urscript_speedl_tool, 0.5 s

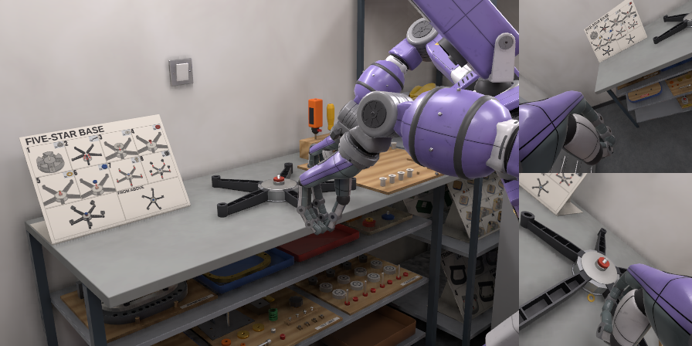R 165 506 1599, 0 100 0, -71 0 71, 0, tips 18 40 106, 19 52 108, 7 43 69, -10 41 60. L 99 360 880, 0 100 0, 87 0 -50, 0, tips 14 -41 123, 22 -50 125, 4 -50 125, -13 -51 122. Base. Camera 582, -1 29 96, 100 4 0

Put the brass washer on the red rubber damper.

speedl(in_tool([0.000, 0.000, 0.000, 0.00, 0.00, 0.00]), a=5) # right
rq_move(179) # right
set_thumb([0.065, 0.126, -0.069]) # right
set_index([0.015, 0.173, -0.026]) # right
set_middle([-0.005, 0.218, 0.065]) # right
set_ring([-0.016, 0.206, 0.073]) # right
speedl(in_tool([0.000, 0.000, 0.000, 0.00, 0.00, 0.00]), a=5) # left
rq_move(255) # left
set_thumb([0.000, 0.000, 0.000]) # left
set_index([0.000, 0.000, 0.000]) # left
set_middle([0.000, 0.000, 0.000]) # left
set_ring([0.000, 0.000, 0.000]) # left
set_base([0.000, 0.000, 0.000])
